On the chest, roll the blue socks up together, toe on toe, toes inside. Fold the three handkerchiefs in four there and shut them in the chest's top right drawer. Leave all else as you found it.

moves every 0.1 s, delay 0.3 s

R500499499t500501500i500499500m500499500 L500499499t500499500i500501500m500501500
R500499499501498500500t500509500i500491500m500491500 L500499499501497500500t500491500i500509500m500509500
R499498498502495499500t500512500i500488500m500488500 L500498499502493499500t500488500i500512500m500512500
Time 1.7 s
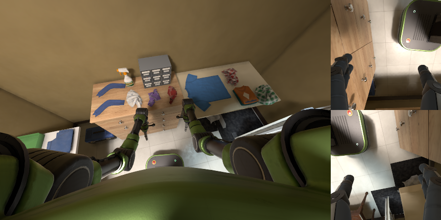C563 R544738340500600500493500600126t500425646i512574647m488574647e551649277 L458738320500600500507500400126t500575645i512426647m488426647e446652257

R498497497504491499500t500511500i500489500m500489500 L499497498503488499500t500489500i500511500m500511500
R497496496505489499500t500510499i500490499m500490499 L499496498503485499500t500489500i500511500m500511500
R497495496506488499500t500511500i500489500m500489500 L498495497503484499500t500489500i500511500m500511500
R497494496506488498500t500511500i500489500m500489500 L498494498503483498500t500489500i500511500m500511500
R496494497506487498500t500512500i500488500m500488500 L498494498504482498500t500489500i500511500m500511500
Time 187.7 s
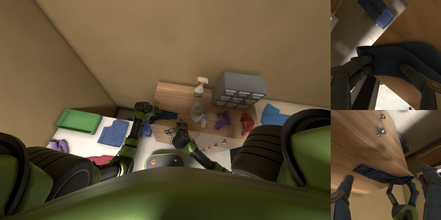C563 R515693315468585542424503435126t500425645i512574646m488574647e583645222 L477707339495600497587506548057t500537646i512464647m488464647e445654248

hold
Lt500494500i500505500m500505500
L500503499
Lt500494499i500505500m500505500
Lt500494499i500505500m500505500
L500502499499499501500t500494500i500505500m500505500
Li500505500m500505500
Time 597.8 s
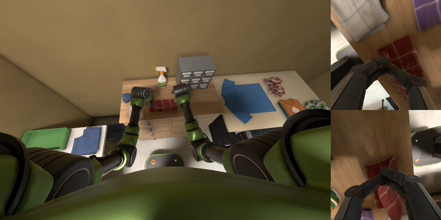C563 R523685365500600499496499400000t500493644i512498644m488501646e547652268 L472686359500600500549500587000t500505645i512498647m488496646e447651262

R499524518487501501500 L499523516492500505500
R499523516488501501500 L499522515493500505500
R500522514489501501500 L499521513493500504500
R499522512490501501500 L500521512494500504500
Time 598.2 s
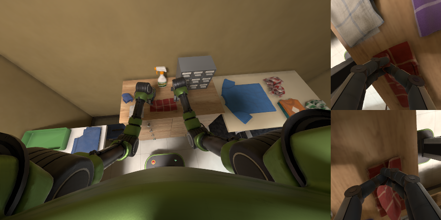C563 R522694373499598480496479402000t500493644i512498644m488501646e544647282 L471694367492599487548515586000t500505645i512498647m488496646e450648273

R500521511491501501500 L500520509494500503500
R500515507494501500500 L500514506
L500507503498500501500
hold
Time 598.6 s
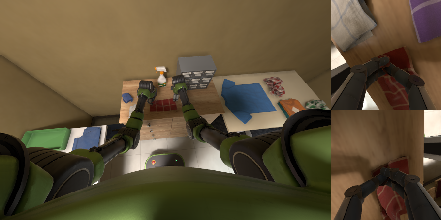C563 R522701377498594467495467406000t500493644i512498644m488501646e543642293 L471701371488597479547524585000t500505645i512498647m488496646e452644282

hold
hold
hold
hold
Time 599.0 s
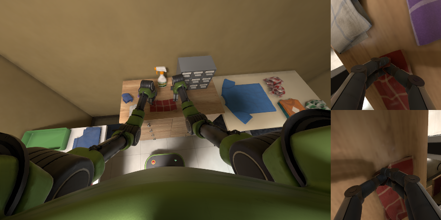C563 R522704378498593463495463407000t500493644i512498644m488501646e542639298 L471704372486596476547527584000t500505645i512498647m488496646e453642285

hold
hold
R501500504506500500500t500517491i500491495m500485492 L501500501506500497500i500516491m500515492
R502500507512500500500t500509495i500499498m500494496 L503500503511500494500t500489493i500507495m500507496
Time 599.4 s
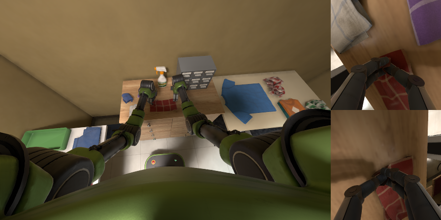C563 R522704379498593463495463407000t500493644i512498644m488501646e542639298 L471704372486596476547527584000t500505645i512498647m488496646e453642285

R502501508518500499500t500495500i500513502m500509500 L503501504516500491500t500505498i500492499m500493499
R501500506520500499500t500486502i500521503m500519501 L502500504517500490500t500516500i500483500m500484500
R500501506521500499500t500484503i500519503m500520501 L501500504518500490500t500517501i500482501m500483501
R500500507521500499500t500488502m500514501 L501500506518500490500
